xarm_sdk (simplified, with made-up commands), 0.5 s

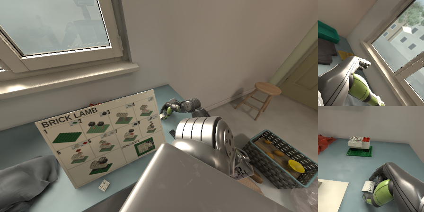R 275 -471 760, 38 40 -84, 72 -70 -1, 22, tips 15 21 125, 15 72 126, 6 43 74, -10 40 66, -22 39 60. L 509 203 1088, 62 -77 -12, -78 -63 -2, 96, tips 15 12 123, 21 -106 124, 4 -106 125, -13 -107 122, -28 -104 102. Head -59 44. Camera 62 -71 1282, 37 -62 -70, -86 -52 0
right.set_servo_cartesian([275.5, -471.3, 760.0, -179.5, -33.1, 45.5])
right.set_gripper_position(195)
right.move_thumb(15.2, 20.7, 124.6)
right.move_index(15.3, 71.9, 125.6)
right.move_middle(6.5, 43.4, 74.3)
right.move_ring(-9.9, 40.0, 66.3)
right.move_little(-21.6, 39.1, 59.9)
left.set_servo_cartesian([509.1, 203.1, 1087.7, -169.1, -82.9, -62.1])
left.set_gripper_position(850)
left.move_thumb(15.0, 12.0, 123.1)
left.move_index(21.1, -105.6, 124.2)
left.move_middle(4.0, -106.2, 125.3)
left.move_ring(-12.6, -106.9, 121.5)
left.move_little(-28.1, -104.4, 102.2)
head.move(-58.9, 44.0)

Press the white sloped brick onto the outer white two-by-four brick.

right.set_gripper_position(14)
right.move_thumb(15.8, 32.9, 122.2)
right.move_index(16.3, 59.2, 122.9)
right.move_middle(6.5, 43.4, 73.3)
right.move_ring(-10.7, 40.0, 65.8)
right.move_little(-21.0, 39.1, 58.9)
left.set_servo_cartesian([508.9, 202.9, 1087.8, -169.8, -82.8, -61.5])
